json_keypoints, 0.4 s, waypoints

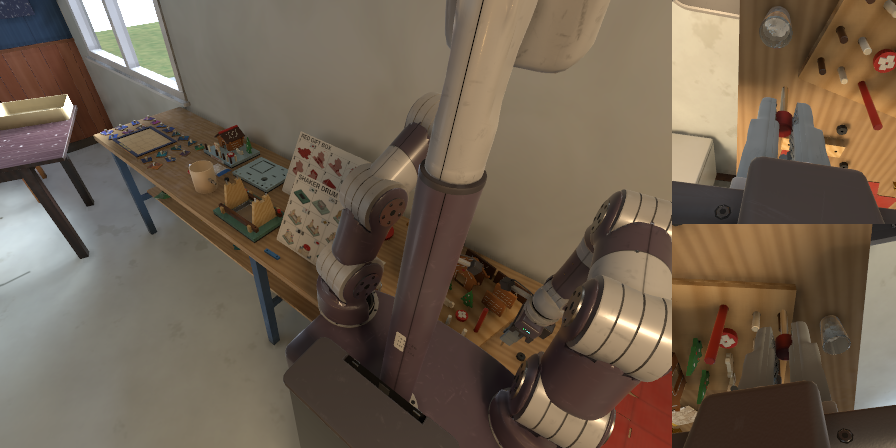R 348 -110 210, 0 20 -98, -100 0 0, 13. L 298 78 259, -1 -19 -98, 100 -2 0, 13. Base. Camera -297 -85 993, 57 49 -65, 65 -76 0
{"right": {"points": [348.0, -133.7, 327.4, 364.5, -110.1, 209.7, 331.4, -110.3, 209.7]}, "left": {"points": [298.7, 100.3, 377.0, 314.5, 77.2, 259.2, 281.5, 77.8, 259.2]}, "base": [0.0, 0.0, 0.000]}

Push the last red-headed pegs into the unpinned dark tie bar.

{"right": {"points": [347.9, -132.8, 327.5, 358.0, -109.4, 209.8, 337.7, -109.5, 209.8]}, "left": {"points": [298.6, 101.3, 377.1, 307.9, 78.1, 259.3, 287.9, 78.5, 259.4]}, "base": [-1.0, 79.8, 0.000]}
